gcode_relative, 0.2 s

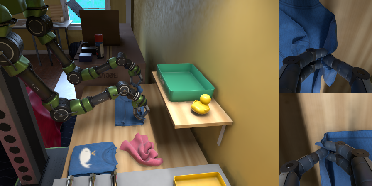R 676 -123 48, 20 0 -98, -98 3 -20, 0, tips 0 -4 140, 12 7 144, -12 7 144. L 678 185 101, 18 0 -98, 98 9 18, 0, tips 0 5 141, 12 -6 144, -12 -6 144. Base. Camera 528 -1041 776, 12 85 -51, 99 -12 2

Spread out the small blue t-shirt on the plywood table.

T1 G91 G1 X-5.5 Y-0.1 Z0.5 A0.0 B-1.8 C0.0 S0.0
T2 G91 G1 X-19.1 Y0.6 Z-2.3 A0.0 B-2.3 C0.0 S0.0
